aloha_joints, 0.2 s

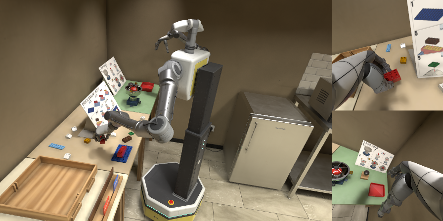R joints 14 79 16 131 76 -93 40, 505 -456 472, 0 0 -100, 100 0 0, 104, tips 9 -10 133, 25 112 135, 7 113 135, -11 113 131. L joints -38 58 12 122 -152 50 -108, 344 490 92, 19 -19 -96, -72 -69 0, 25, tips 15 -30 134, 26 -71 135, 8 -72 135, -12 -46 60. Torso joints 828. Base. Camera -468 1309 951, 38 -79 -48, -87 -49 11
[-0.656, 1.019, 0.205, 2.136, -2.654, 0.873, -1.877, 0.24, 0.015, -0.030, 0.134, 0.026, -0.071, 0.135, 0.008, -0.072, 0.135, -0.012, -0.046, 0.060, 0.251, 1.373, 0.285, 2.279, 1.322, -1.616, 0.702, 1.00, 0.009, -0.010, 0.133, 0.025, 0.112, 0.135, 0.007, 0.113, 0.135, -0.011, 0.113, 0.131, 0.828, 0.000, 0.000, 0.000]

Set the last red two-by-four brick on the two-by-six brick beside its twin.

[-0.817, 1.058, 0.228, 2.232, -2.638, 0.752, -1.926, 0.10, 0.018, -0.064, 0.120, 0.023, -0.052, 0.129, 0.006, -0.055, 0.128, -0.012, -0.046, 0.060, 0.251, 1.372, 0.283, 2.278, 1.320, -1.615, 0.702, 1.00, 0.009, -0.010, 0.133, 0.025, 0.112, 0.135, 0.007, 0.113, 0.135, -0.011, 0.113, 0.131, 0.828, 0.000, 0.000, 0.000]
